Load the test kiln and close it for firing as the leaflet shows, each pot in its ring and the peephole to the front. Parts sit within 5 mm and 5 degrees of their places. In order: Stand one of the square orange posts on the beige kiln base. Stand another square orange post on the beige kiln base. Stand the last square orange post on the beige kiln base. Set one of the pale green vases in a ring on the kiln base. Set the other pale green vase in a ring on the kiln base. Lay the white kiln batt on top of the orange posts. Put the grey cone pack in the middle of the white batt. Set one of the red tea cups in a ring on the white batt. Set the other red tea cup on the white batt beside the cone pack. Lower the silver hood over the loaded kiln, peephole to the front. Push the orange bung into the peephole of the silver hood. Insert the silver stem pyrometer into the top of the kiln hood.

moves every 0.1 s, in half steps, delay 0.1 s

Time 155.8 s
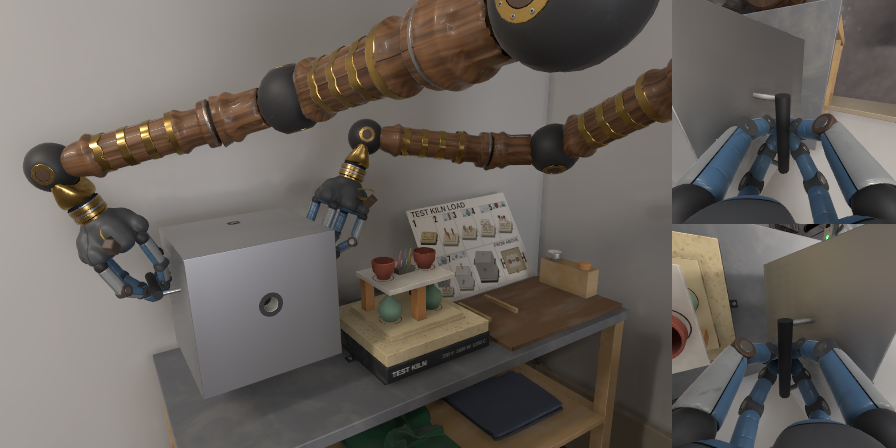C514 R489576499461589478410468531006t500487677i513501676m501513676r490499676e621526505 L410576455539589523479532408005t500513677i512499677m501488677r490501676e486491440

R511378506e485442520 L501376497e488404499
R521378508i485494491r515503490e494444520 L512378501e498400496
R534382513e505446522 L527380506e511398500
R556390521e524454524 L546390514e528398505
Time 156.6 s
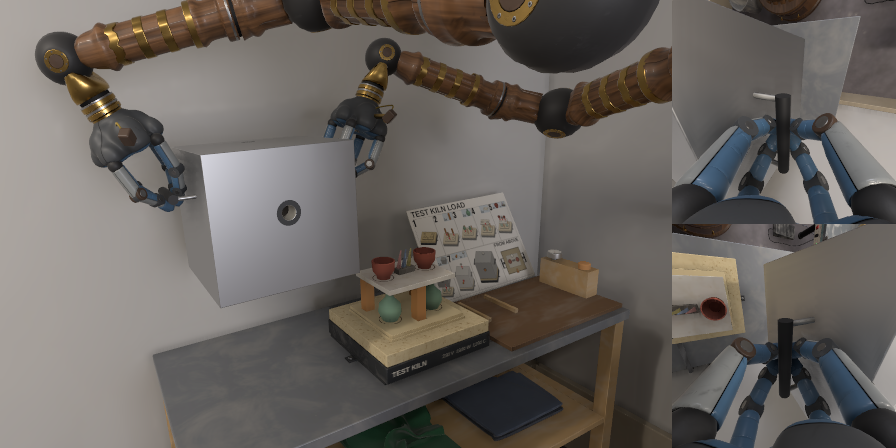C514 R506537506460589478411468531006t500487677i513501676m501513676r490499676e635511514 L426537462539589523480533408005t500513676i511499677m501488677r490501676e506453448

R608478544e582508511 L598478537e581482529
R608486541502500499500e584512506 L598486537e581486525
R608488541i486492491e584514501 L598488537500502500500e582488522
R608490541500500500500e585514499 L597488535i481504488m495519488r514497491e583488518
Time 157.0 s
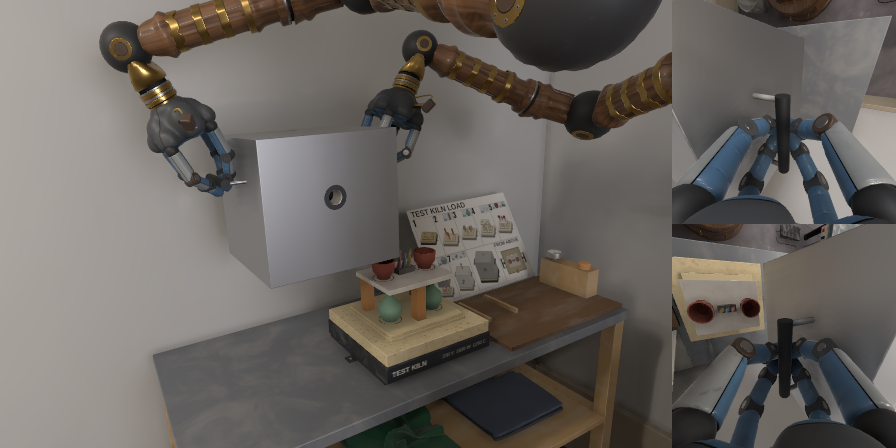C514 R525535514460589479411467532006t500487676i513501676m501513676r490499676e649514516 L445535470539589523479533408005t500513676i511499677m501488677r490501677e521449453

R609488543e583510495 L598486537e583488513
R611488542e580510492 L598488537500500500500e583490509
R608488541502502499500i486492491m494485491r515504491e578508489 L598488537e586504510
R608488541e577508487 L597488535e587510507
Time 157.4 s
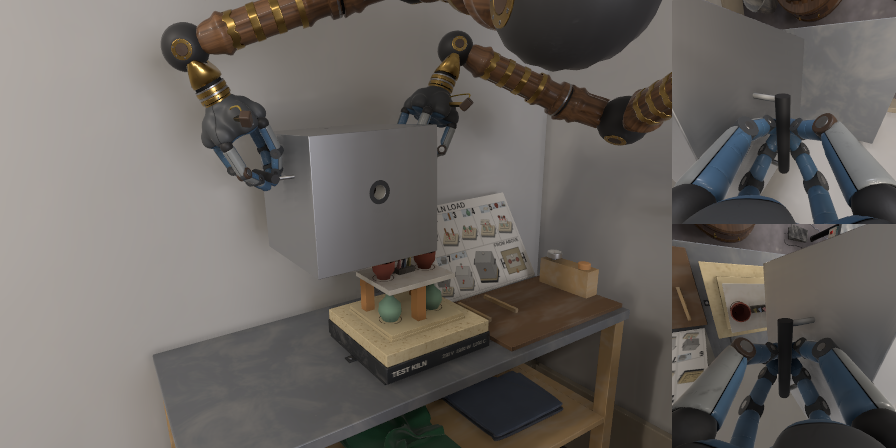C514 R547535523459589479411467532006t500487677i513500676m501512676r490499676e667518514 L467535480539589523478533408005t500513676i511499677m501488677r490501677e542446457

R606488540t501512492r515504490e572504485 L593488535501502502500e580502501
R597490535e563504485 L584490530e568496496
R584488530e553502485 L571490525502500499500e554494493
R565488521502500499500e539498489 L552490518e537498494
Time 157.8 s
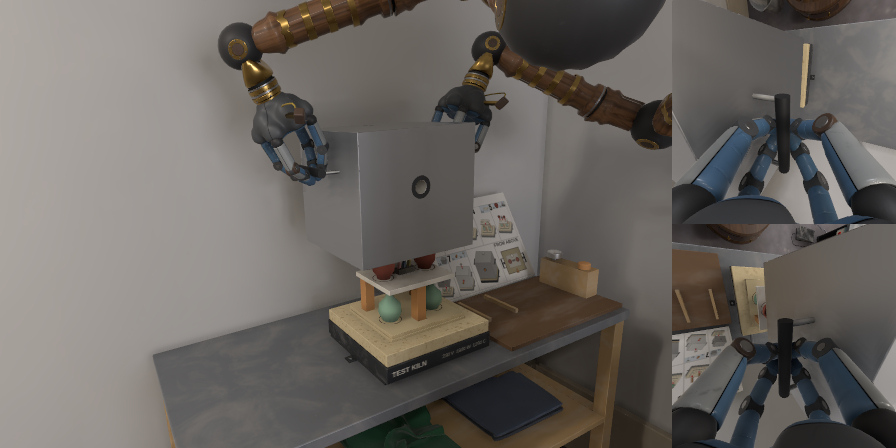C514 R570536532459589480412466532005t500487676i513500676m501512676r490499676e686521509 L491535490538590523477533409005t500513676i511499677m501488677r490501677e565445456

R547488516e528496494 L534488511t499486492m494520488r514497492e525498497
R526488508i486491491r515505490e513494499 L514488502e508500499
Re503494501 Le496500500
L492488493
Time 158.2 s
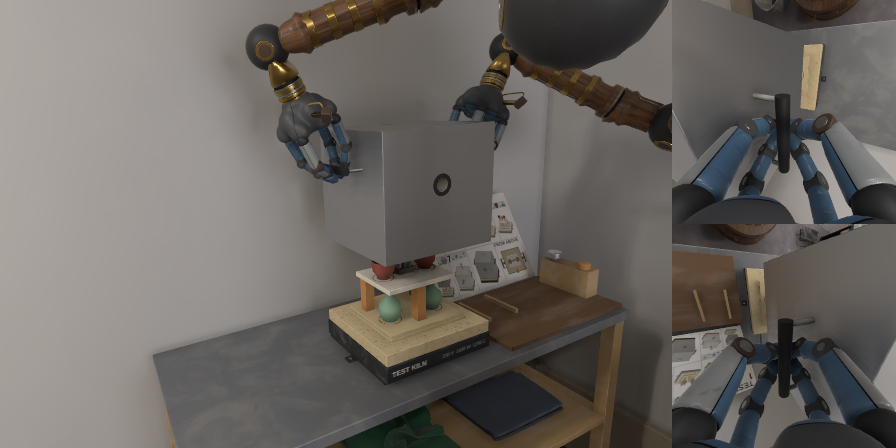C514 R578536535459589480412466532005t500488676i513500676m501512676r490499676e690521508 L498536493539589523477534409005t500513677i511499677m500488677r490501677e570445455

hold
R506488499 L494490492t499486490m494520486
R506500499 L495500494
R505514498503502501500 L492514493501500502500
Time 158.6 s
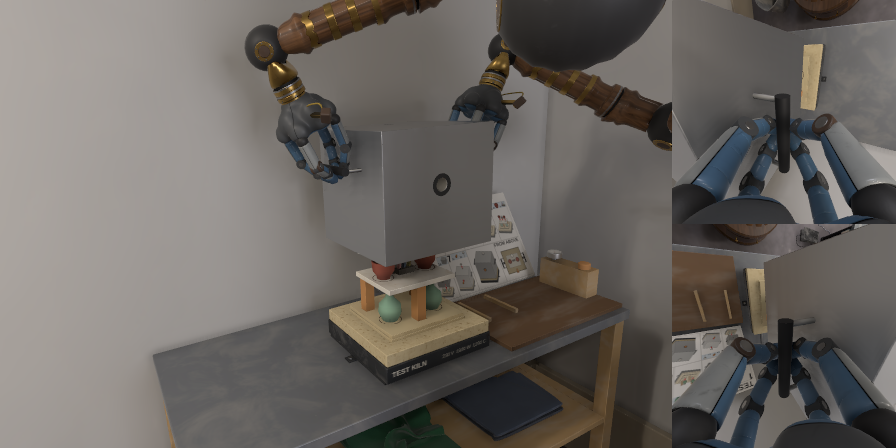C514 R578536536459589480411466532005t500488676i513500676m501512676r490499676e690522508 L498536493539589523477534409005t500513677i511499677m500488677r490501677e570445456

R503530497e504522489 L490530493e483526510
R503542497e504526485 L490544493503500501500e483532510
R504552498i486490491m493486490e505532482 L490554493t499486491i482505488r514496492e482538513
R505558498e504534480 L492558493e482542513
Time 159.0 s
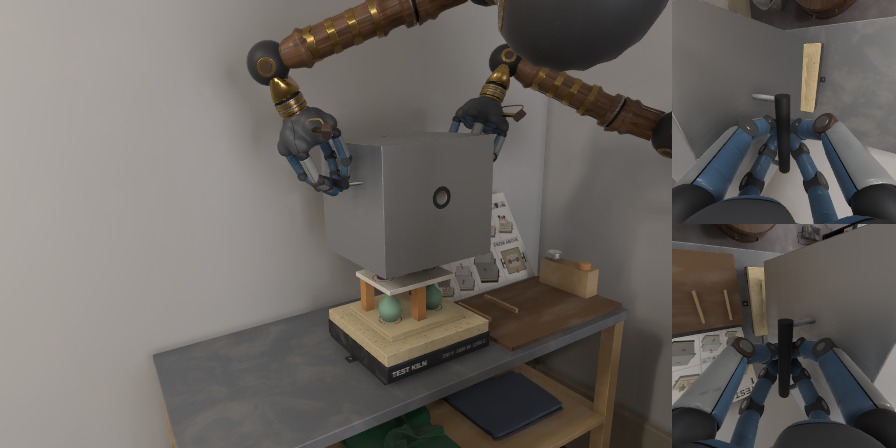C514 R578545535459589481412466532005t500488676i513500676m501512676r490499676e691526505 L498544493539589523476534409005t500513676i511499677m500489677r490501677e569450457

R506560499e502534479 L494560492e482544513
R506560499e502534479 L494560492e482544513
R506560499e502532479 L492562493e481546511
R506558499e500530480 L492560493e480546509
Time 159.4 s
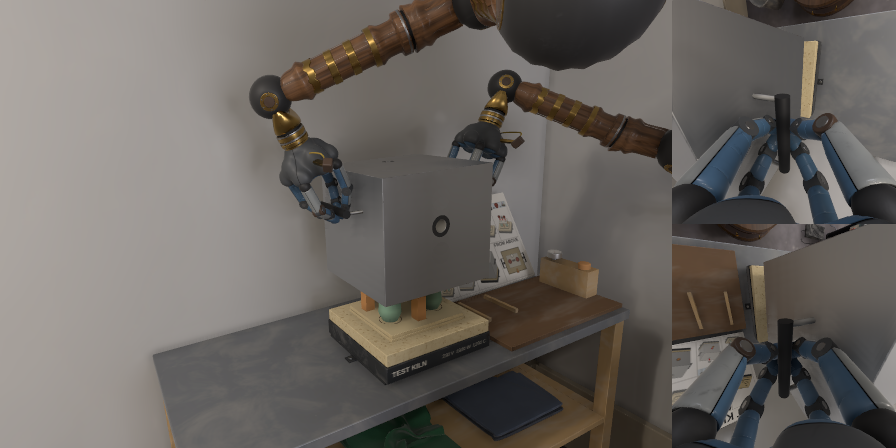C514 R578562535459589481412466532005t500488676i513499675m501512675r490499676e692537499 L498562493539589524476534409005t500513676i511499677m500489677r490501677e566461460

R506554499e501526482 L492556493t499485491e482542508
R506548499e500522485 L492548493e483540506
R506536499e500516489 L494536492e485532505
R506520499e498510495 L492522493e486522504
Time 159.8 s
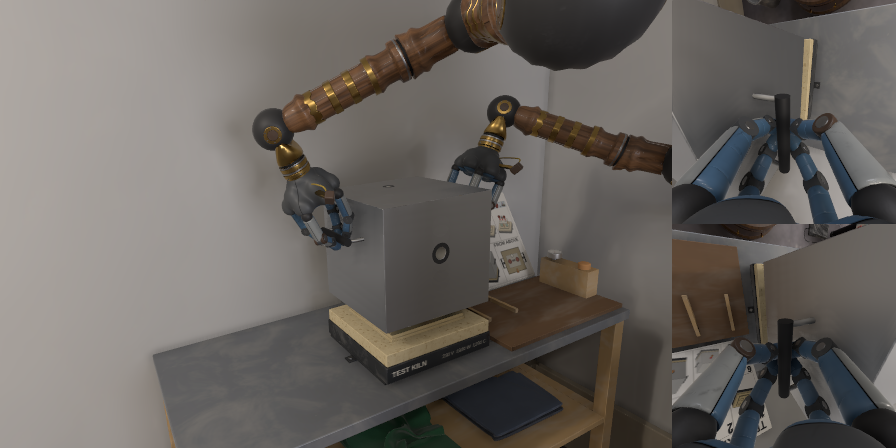C514 R577575535459589481412466532005t500488676i513499675m501512675r490499675e692542495 L498574493539589523476534409005t500513676i511499677m500489677r490501677e564468461

R506504499e497502499 L494506492e487514501
Re497496503 L492494493t499485490i483505489e489506500
Rt501512493m492487492 Le487500501
Rt501513492i487490491 Lt499485490m493520487r514496491
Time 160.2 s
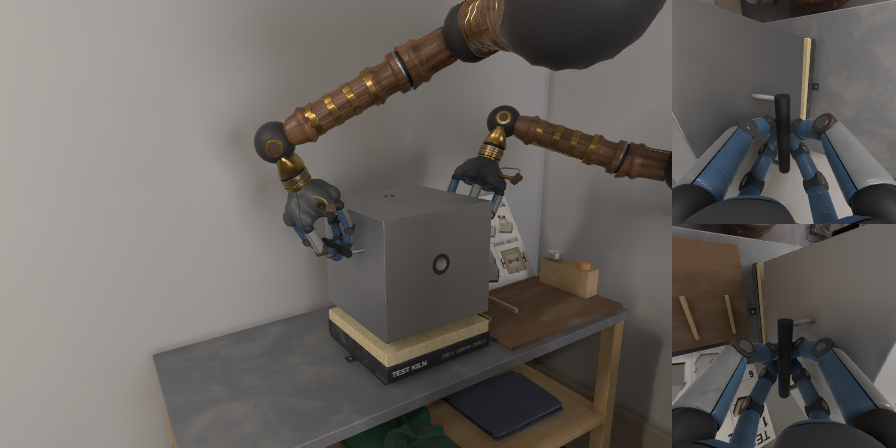C514 R578579535459589481412466532005t500488676i513499675m501512675r490499675e692544494 L498579493539589524476534409005t500513676i511499677m500488677r490501677e564471461

R505488502 Lt499485490
R504492500 L492492493t499485490i483506489
R504496500 L492496493t499485490r513496492
R504498500t501512493 L492500493t499485490
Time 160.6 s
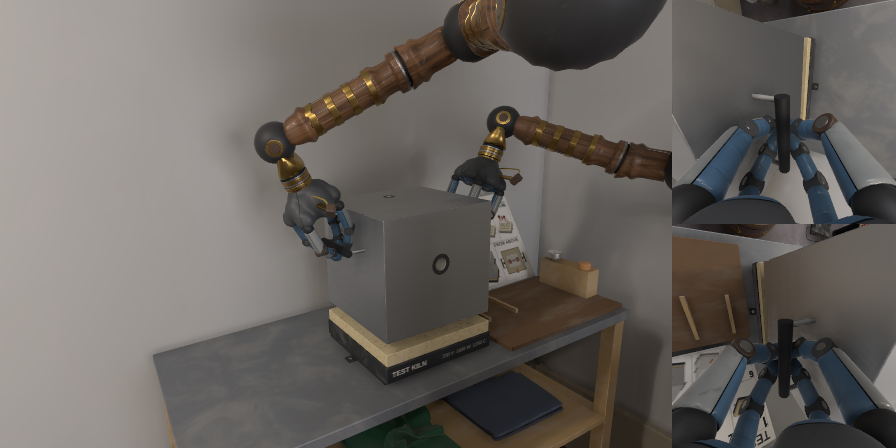C514 R577580535459589481412466532005t500488676i513499675m501512676r490499676e692545494 L498580493538589524476534409004t500513676i511499677m500488677r490501677e564471461

R504498500 L492500493t499485490
R506498499 L492498493t499485490
R506498499t501513492 L493498494t498485490
R506498499 L493500494t498485490
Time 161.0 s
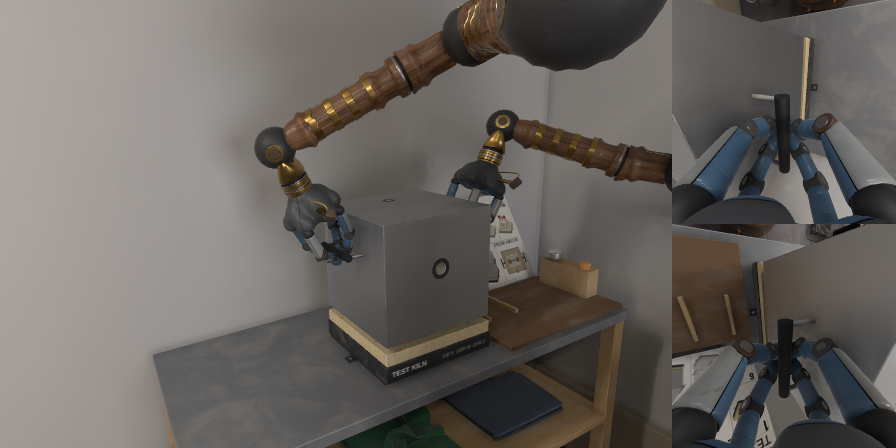C514 R577582535459589481412466532005t500488676i513499675m501512676r490499676e692546493 L497582493539589524476535409004t500513676i511499677m500488677r490501677e563473462

R506498499 L492500493t498485490
R504498500 L492500493t498485490m493520486
R504498500e500496504 L492500493t498485490e486506502
R506498499e500496504 L493500494t498485490i484506490e486506502
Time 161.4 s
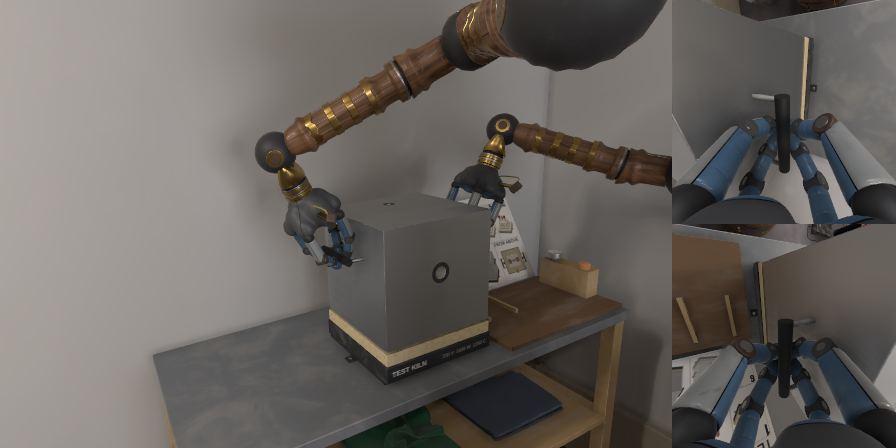C514 R577585535459589481412466532005t500488676i513499675m501512676r490499676e692547492 L497585493539589524476534409004t500513676i511499677m500488677r490501677e563475462

R507496501e499498503 L493498494t498485490e487506501
Re497496503 Lt498485491r514497492e489506500
R505494502 Lt499486492i488505493m495517489r518500488
Rt501512492i488491492r517501488 Lt499487492
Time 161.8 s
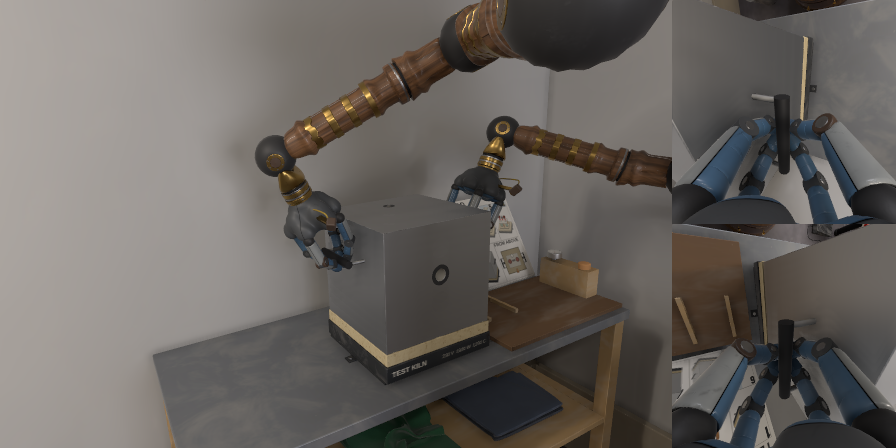C514 R577586535459589481412466532004t500489676i512499675m500512676r490501675e692547492 L497586493539589524476535409003t500512676i511500677m500489676r490500677e562475462

Rt500510494i489493493m494489493r515499490 Lt499487492
R501490497 L498492496500500500500t500489494i483505490m493519488
Li483505489
Rm494488493r516500490 Lm493519487
Lm494518488
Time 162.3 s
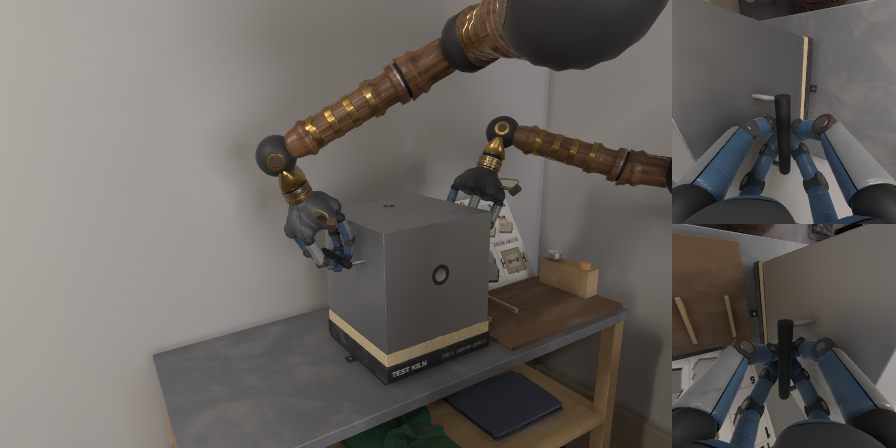C514 R577586535459589482412466532004t500489676i512499675m500512675r490500675e692547492 L498586493539589524476534409003t500513677i510501677m499490676r490501676e563475462

R501490497i488494493 L498490495
hold
Li483503489
Rt500511493i488493492m494488492 Lr517498488
Lt500489492m495517488
Ri488494493r515501490 Li484503489
Ri489494493m495489493r515502490 Lr516498488
Rt500511492 L498490495m496516488
Ri490497493m498490493r514502490 Lt500490493i486503490m498514489r515499489
R500496496t500504497i496498497m499496497r506502496 L498496496t500496497i494502496m499506496r506500496
Rt500498500i501501500m502502500r498502500 Lt500502500i501501500m502498500r498501500
Rt500494501i505501501m501506501r493502501 Lt500507501i508501501m502492502r491500502
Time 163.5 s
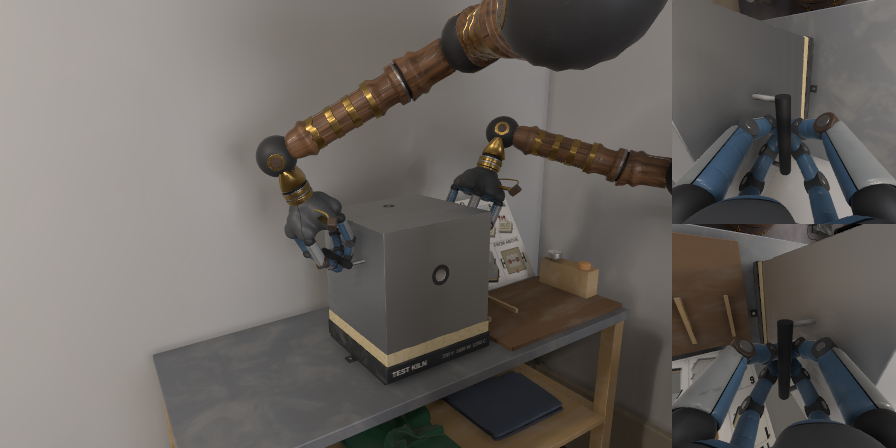C514 R577586535458589482412466532005t500488676i512499675m500512675r490500675e692547492 L498586493539589524476535409004t500514676i510501676m499490675r490502676e563475462

Rt500491501i509501502m501509501r489502502 Lt500514502i515500502m502485502r485499502
Rt500484502i517501503m500515503r483501503 Lt500520502i522499502m501481503r479498503
Rt500483502i519501503m500518503r478500503 Lt500518502i521499502m500480502r480499502
Rt500486502i515501502m500515502r484500502 Lt500509501i513499501r487499501
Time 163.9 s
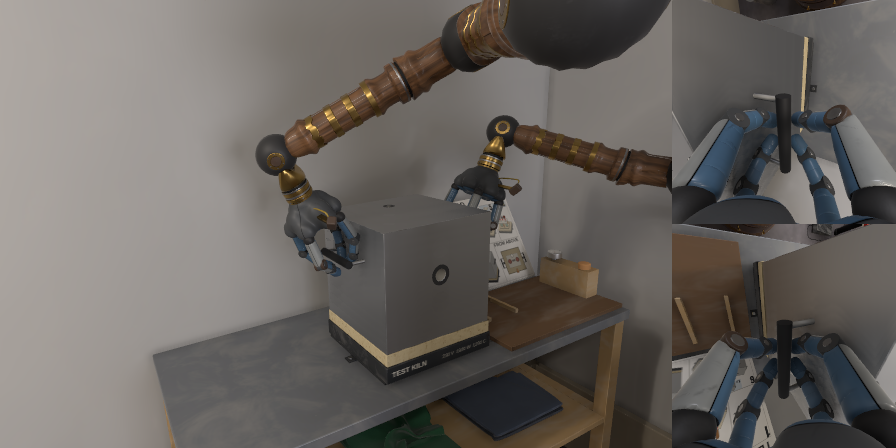C514 R577586535459589482412466532036t500471678i526500677m501526677r472501678e692547492 L497585492538589524476534409042t500535679i530501678m500473677r469501679e562475462

Rt500493501i511501502m500511502r491499501 L504500498t500502500i508499501m500488502
Ri510501502m500510502 Li506498501m501489502r499499500
Ri510502502m500510502r500499500 Li507498502m501489503
Li507497502m502489503
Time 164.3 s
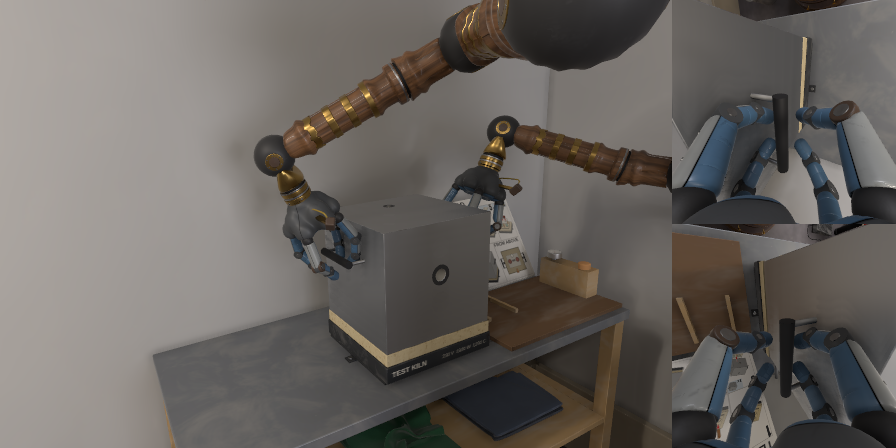C514 R578586535458589482412466532050t500464679i532498678m499533678r464501679e692547492 L497586492538589524477535409049t500537679i533502678m498468677r464500679e562475462

Ri509502502m501508502 Lt500499500
Ri509503503 Lm502490503
Ri510503503m502507502 Li507496502m503489503
Rm503507502 Lm503489503
R500488496i510504503m503507502 L500488500i508496503m504489504
R510474502 L491470495m504489504
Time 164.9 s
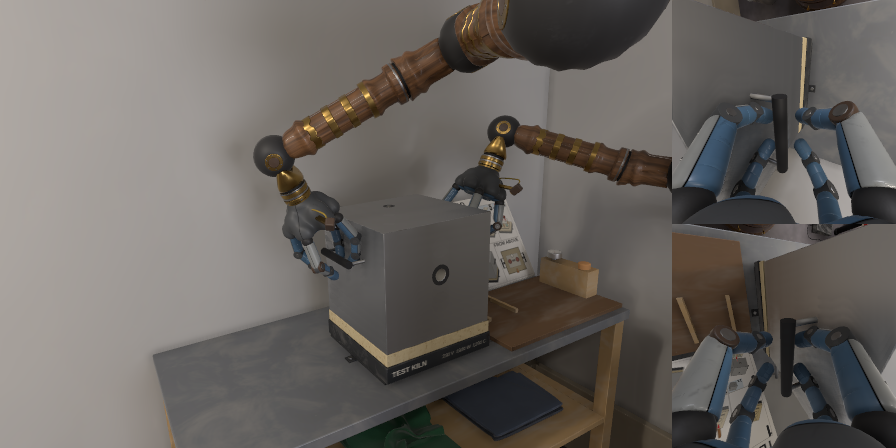C514 R578585536458589482412465532054t500464679i536499679m499537679r464500679e692547492 L496585492539589524477535409052t500536679i536501679m498464679r464500679e562475462

R520448506i508504502m503505502 L480446489i506496502m504491503
R526426510i503502500m501499500 L472422482i501499500e484460498
R544438515501496497500i495499499m499495499 L459416472i496502498m499504498e471454498
R568478520504490494500i493498498 L445424461i495503498m498508497e455464498
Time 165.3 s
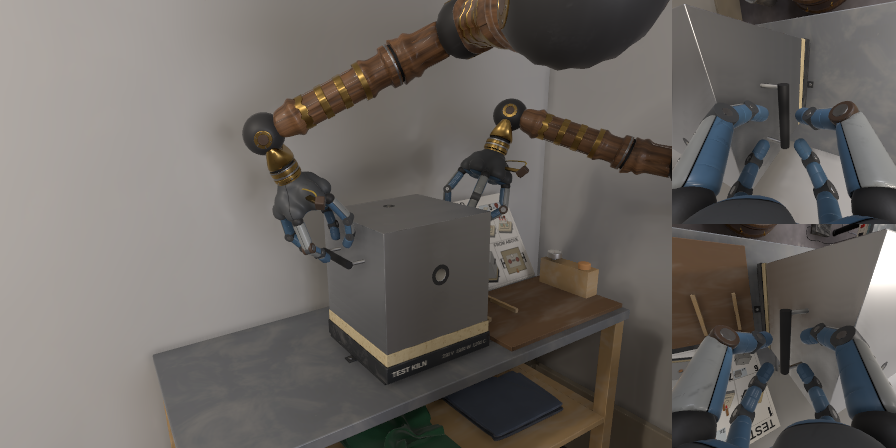C514 R583574538459589482412465532057t500464679i543502681m501541680r464500679e694543494 L492572490538589524476535409061t500536679i541497680m502456682r464500679e561469462

R585510523507484492500 L429448451i496502499e443484500
R590524525510478489500 L421474441e428500500
R590528525512478488500i498499500 L416492435e420510499
R590528525509478487500 L412496432m500501500e417514496
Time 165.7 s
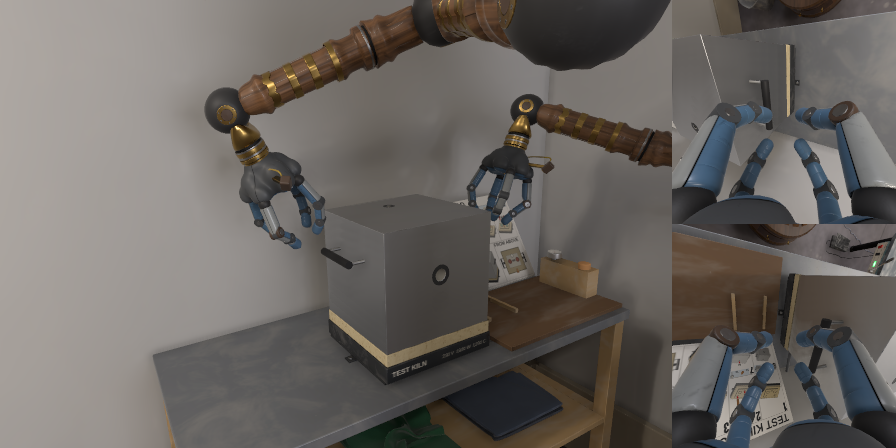C514 R602576544467593483406470518053t500464679i537500679m500537679r464500679e703539493 L476563479538589524476535409053t500536679i536500679m500463679r464500679e549464461

R592528524509480487500 L417498432e418518493
R592530524510480489500 L420498435e421516490
R593530526510480489500 L431498445e433512488
R592528524510482489500 L448496458
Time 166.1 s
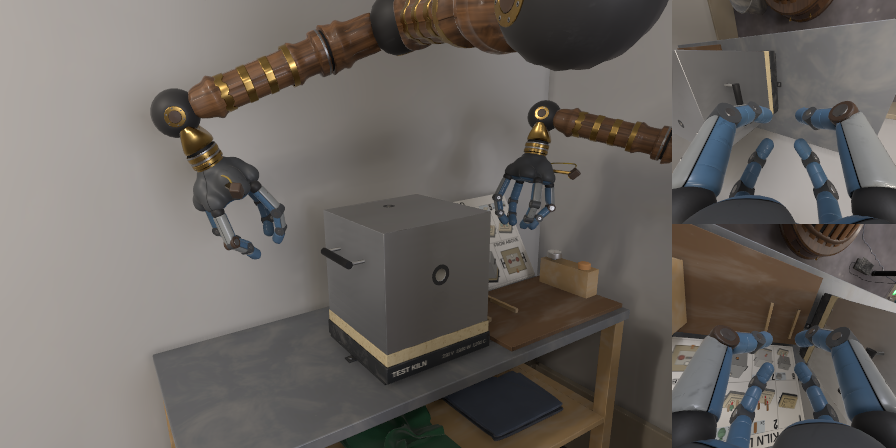C514 R625585551478596486403477498053t500464679i536500679m500537679r464500679e715535488 L457562464539589524476535409052t500536679i536500679m500464679r464500679e528467459

R592528524510482489500e533480490 L471498474
R592530524510480489500e531478490 L488498488
R592528524510480489500e528480489
R592528524510482489500
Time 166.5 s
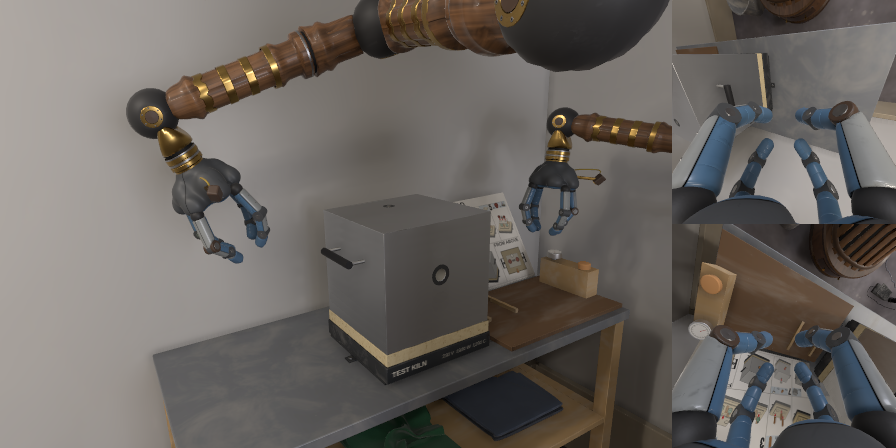C514 R644591556486598490403484484053t500464679i536500679m500537679r464500679e721532485 L453562461539589524476535409052t500536679i536500679m500464679r464500679e524467458

R590530525511480486500
R590530523511478486500
R585532523512480488500 L498500496
R580534521511482491500e522490486
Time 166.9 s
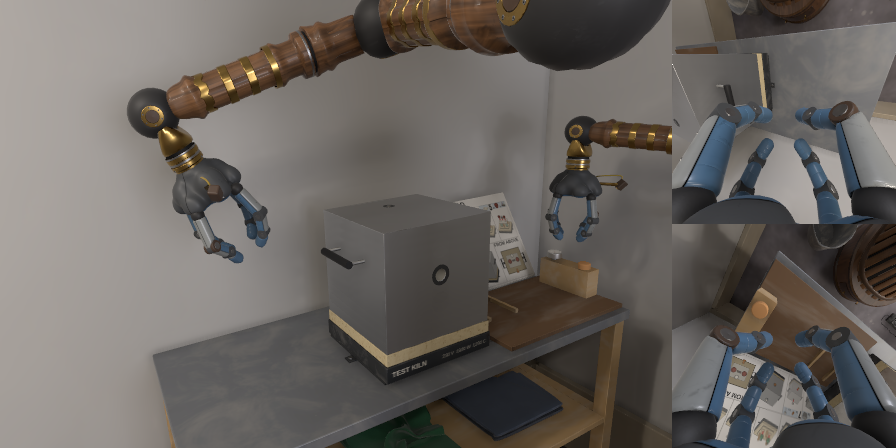C514 R664598563496600496405494468053t500464679i536500679m500537679r464500679e728530481 L453562461538589524476534409052t500536679i536500679m500464679r464500679e524467458

R561536514507488492500
R538534507505494496500
R517524503
hold
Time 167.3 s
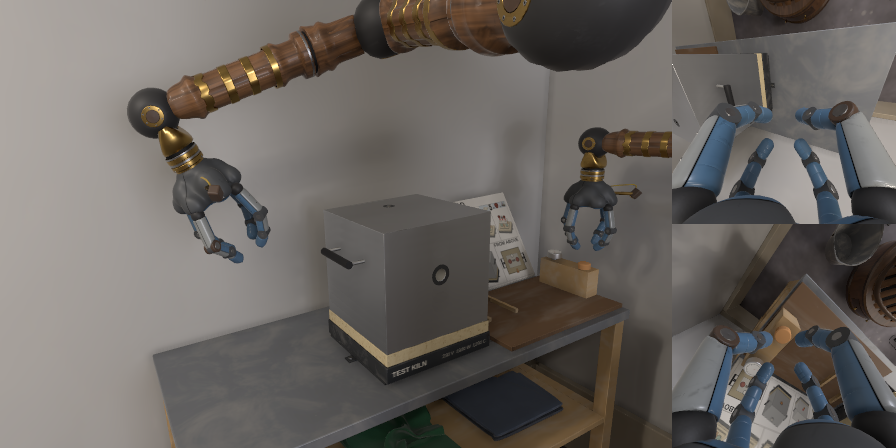C514 R676606566500600500408499460053t500464679i536500679m500537679r464500679e731529477 L453562461538589524476534409052t500536679i536500679m500464679r464500679e524468458

hold
hold
hold
hold
hold
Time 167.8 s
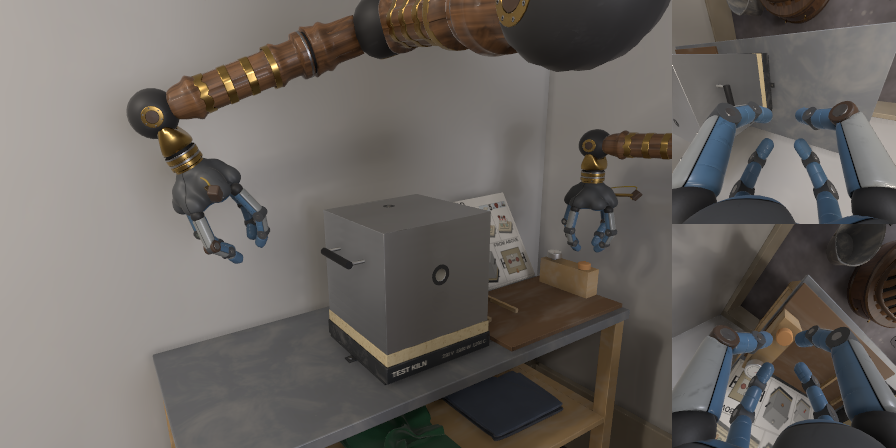C514 R676607567500600500408500461053t500464679i536500679m500537679r464500679e731530477 L453562461538589524476534409052t500536679i536500679m500464679r464500679e524468458

R496496495 L497500497
L496500495
hold
hold
hold
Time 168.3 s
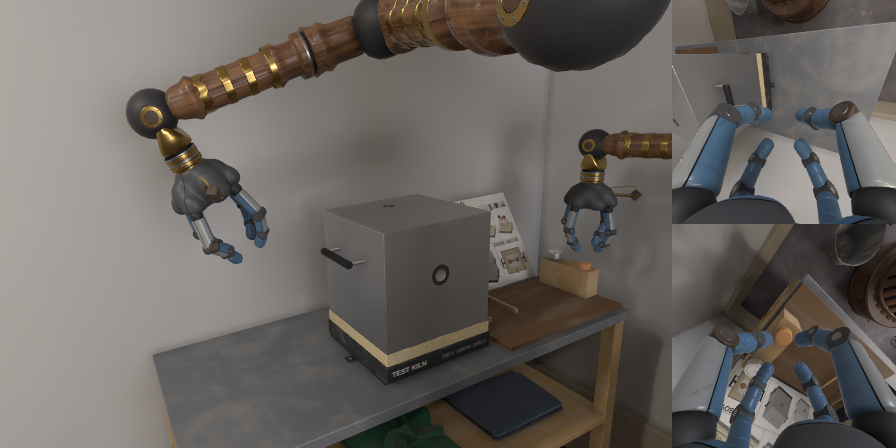C514 R676607566500600500408500461053t500464679i536500679m500537679r464500679e731530477 L452562461538589524476534409052t500536679i536500679m500464679r464500679e523468458

R500514496
R500530496
R499542498
R500544500
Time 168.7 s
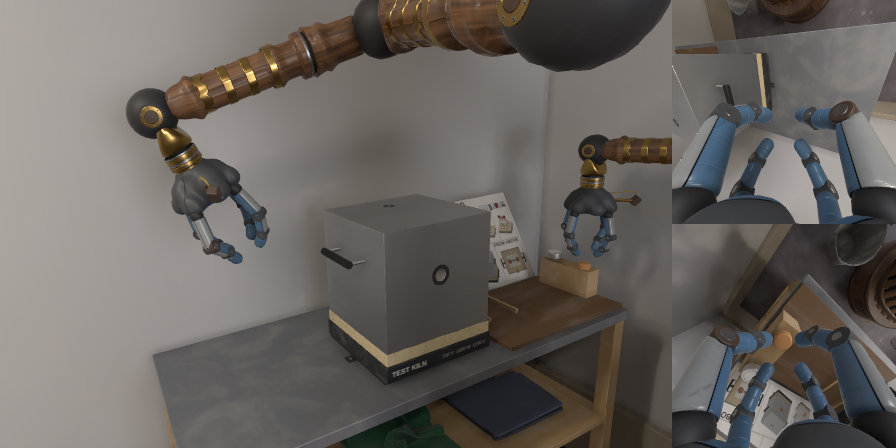C514 R676611566500600500408500461053t500464679i536500679m500537679r464500679e731532477 L453562461538589524476534409052t500536679i536500679m500464679r464500679e523468458

R499536498
R500526496
R500520496
R501514497
